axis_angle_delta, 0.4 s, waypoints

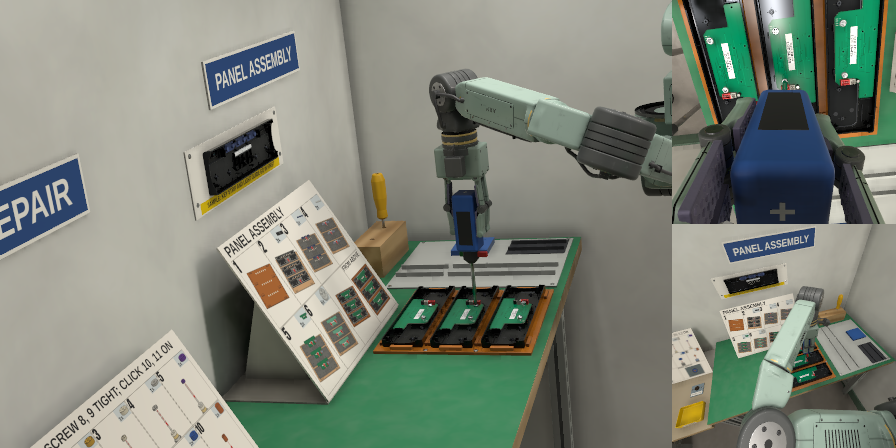R 566 164 173, 0 0 -100, 100 0 0, 42. Base. Camera -59 1842 694, 45 -85 -27, -89 -44 -13

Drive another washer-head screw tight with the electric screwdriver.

position: 0.1 0.1 -0.6; rotation: 0.00 0.00 -1.00 0.5; gripper: 3.2
base: 0.0 0.0 0.0
